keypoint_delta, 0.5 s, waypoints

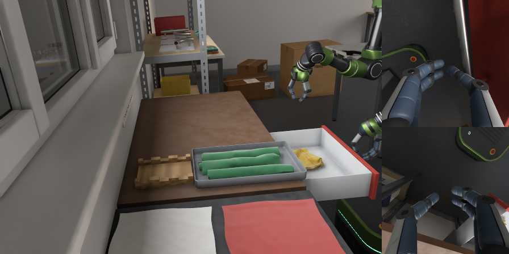R 483 537 1547, 0 100 -1, 63 0 -78, 24, tips 0 -21 146, 12 20 146, -12 20 147. L 626 661 1165, -20 98 7, -93 -21 30, 6, tips 0 12 146, 12 -11 147, -12 -11 147. Base. Camera 1370, -3 39 92, 100 7 0

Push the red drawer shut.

R500500500503500497497500503t500499500i500500500m500500500 L478502497487495503495500501t500500500i500500500m500499500 B500500500
